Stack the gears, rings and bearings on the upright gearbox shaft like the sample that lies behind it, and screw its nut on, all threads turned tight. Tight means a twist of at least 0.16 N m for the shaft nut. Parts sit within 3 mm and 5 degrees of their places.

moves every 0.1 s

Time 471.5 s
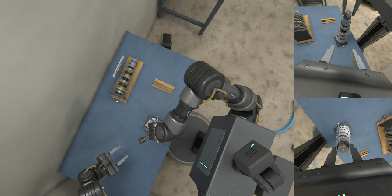C584 R512742234500600500418500557041e548641278 L470737204562564544558500419052e476674124

R500499500500452500500
R500499500500465500500
R500500500500480500500
hold
hold
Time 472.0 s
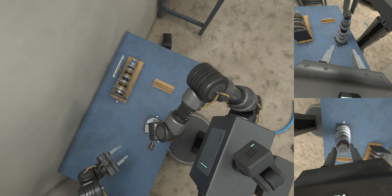C584 R512742234500600500400500507041e549639276 L470737204562564544558500419052e476674124

R500500500500500500473
hold
hold
hold
R500499500500504500500
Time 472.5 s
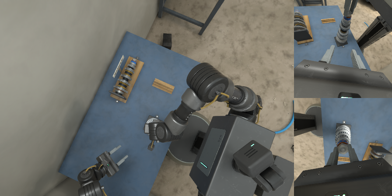C584 R512742234500600500400500507029e549639276 L470737204562564544558500419052e476674124

R500499500500521500500
R500499500500541500500e497504506
R500499500500552500500
R500499500500555500500
R500499500500555500500e496507507
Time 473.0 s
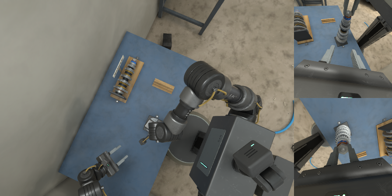C584 R512742234500600500425500566029e547642279 L470737204562564544558500419052e476674124

R500499500500555501500
R500499500500555501500
R500499500500555500500
R500499500500554500500e495506505
R500499500500554500500
